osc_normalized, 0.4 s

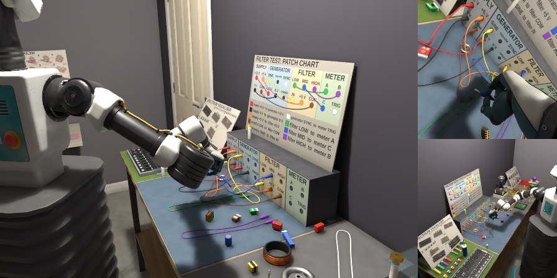R 342 -449 113, -17 8 -98, 70 -69 -17, 0, tips 18 36 106, 19 56 108, 7 45 62, -10 43 56, -22 42 50. Base. Camera -745 -665 637, 93 18 -32, 18 -98 -3

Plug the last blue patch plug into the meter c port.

[0.006, -0.179, 0.041, -0.115, -0.289, -0.577, 0.99, -0.003, -0.020, 0.013, -0.005, 0.013, 0.013, 0.000, 0.000, 0.000, 0.000, 0.000, 0.000, 0.000, 0.000, 0.000, 0.000, 0.000, 0.000]
